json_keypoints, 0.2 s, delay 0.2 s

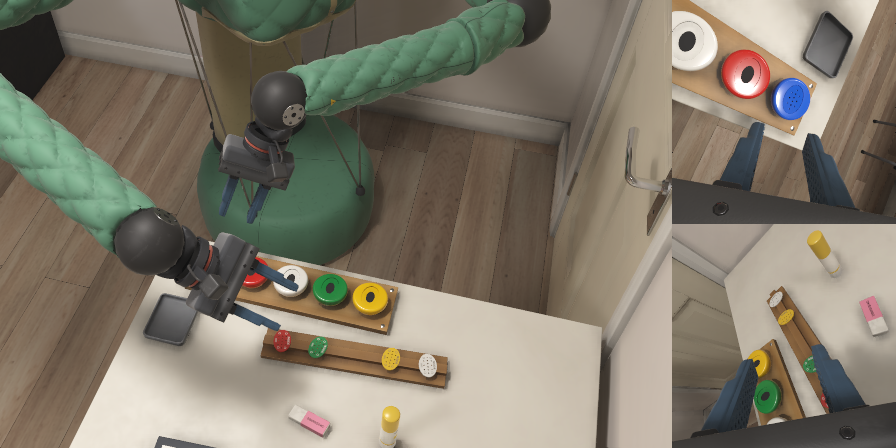R 836 -518 166, 51 60 -62, 40 -80 -45, 50. L 617 -460 117, 4 -48 -88, -56 -74 37, 36. Camera 1371 -811 1101, -51 37 -78, 58 81 1
{"right": {"points": [775.2, -590.6, 239.5, 821.7, -490.3, 181.3, 850.0, -546.1, 149.9]}, "left": {"points": [611.3, -403.1, 222.1, 600.9, -480.9, 127.1, 632.3, -439.4, 106.2]}}

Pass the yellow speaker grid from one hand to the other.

{"right": {"points": [835.3, -509.3, 222.8, 872.7, -418.7, 145.2, 907.0, -476.6, 125.8]}, "left": {"points": [628.9, -344.8, 231.2, 609.2, -435.0, 149.6, 629.4, -393.3, 117.9]}}
